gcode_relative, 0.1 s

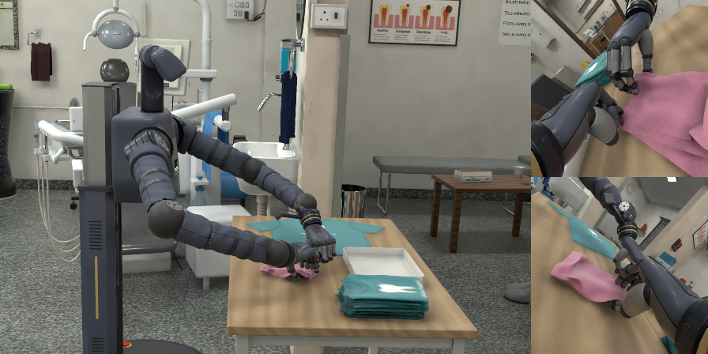R 516 -244 26, 26 46 -85, 41 74 53, 31, tips 15 24 124, 21 71 126, 4 70 125, -13 69 122, -28 71 110. L 571 -191 12, 8 -25 -97, -31 91 -26, 0, tips 21 -44 80, 18 -45 123, 6 -44 74, -10 -40 66, -23 -39 60. Base. Camera 378 -2135 705, 1 98 -21, 100 -1 3

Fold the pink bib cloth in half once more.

T1 G91 G1 X0.0 Y0.0 Z0.0 A0.0 B0.0 C0.0 S31.9
T2 M100 (index) -0.4 -1.9 1.2
